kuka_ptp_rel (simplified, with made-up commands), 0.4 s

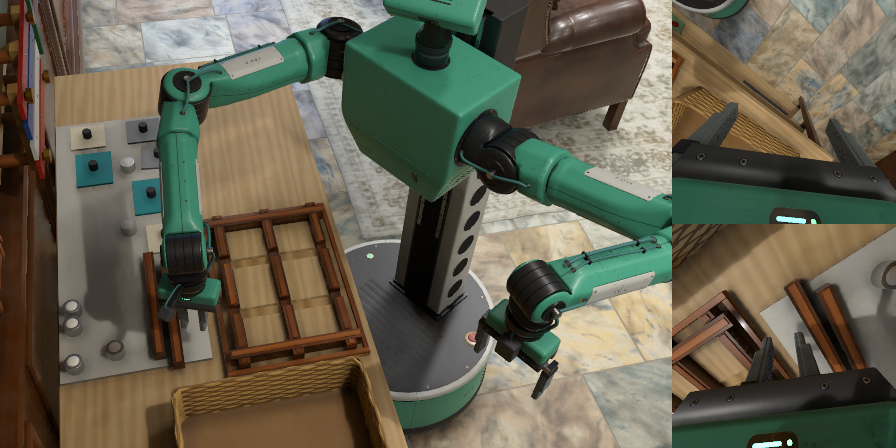R joints 96 9 -104 66 -79 80 17, 696 0 870, 1 1 -100, 62 -79 0, 26. L joints 4 104 11 107 108 -99 19, 438 538 1059, 0 0 -100, 0 100 0, 110. Torso joints 542. Base. Camera 1190 824 2195, -49 -46 -74, -72 70 5

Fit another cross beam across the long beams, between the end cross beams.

R: PTP_REL {A1 -1.38, A2 1.19, A3 0.44, A4 -3.03, A5 -1.01, A6 0.50, A7 -20.00}
